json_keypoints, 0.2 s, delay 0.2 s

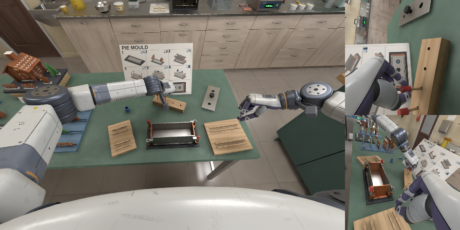R 410 -297 198, -14 45 -88, 60 75 28, 0, tips 15 37 124, 19 48 125, 6 44 68, -10 41 61, -21 40 55. L 656 9 88, 41 23 -88, -50 87 0, 3, tips 15 -33 124, 16 -58 125, 7 -43 71, -10 -40 63, -21 -39 57. Base. Head -3 55. Camera 122 -4 645, 57 -3 -82, -5 -100 0
{"right": {"points": [427.5, -350.9, 303.8, 404.2, -304.8, 195.1, 416.2, -289.8, 200.7], "thumb": [14.7, 37.0, 123.6], "index": [18.6, 48.4, 124.8], "middle": [6.2, 43.6, 68.3], "ring": [-9.7, 40.9, 60.9], "little": [-21.4, 40.1, 54.8]}, "left": {"points": [607.0, -18.6, 194.0, 650.1, 19.0, 87.9, 661.4, -0.8, 87.9], "thumb": [15.1, -32.8, 124.2], "index": [16.3, -57.7, 125.5], "middle": [6.5, -43.4, 71.2], "ring": [-9.8, -39.9, 63.0], "little": [-21.0, -39.3, 56.6]}, "base": [0.0, 0.0, 0.000], "head": [-0.051, 0.961]}

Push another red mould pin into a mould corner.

{"right": {"points": [427.4, -350.9, 303.8, 404.1, -304.8, 195.1, 416.1, -289.8, 200.7], "thumb": [14.8, 40.9, 122.6], "index": [18.0, 50.1, 124.6], "middle": [6.1, 43.5, 68.8], "ring": [-9.8, 41.0, 60.8], "little": [-20.7, 40.2, 55.4]}, "left": {"points": [605.5, -17.5, 221.5, 649.2, 18.9, 115.5, 659.2, 1.6, 115.5], "thumb": [16.0, -42.1, 121.4], "index": [17.7, -48.8, 122.4], "middle": [6.6, -43.5, 66.3], "ring": [-9.8, -39.9, 59.6], "little": [-20.8, -39.9, 53.4]}, "base": [0.0, 0.1, 0.000], "head": [-0.052, 0.961]}
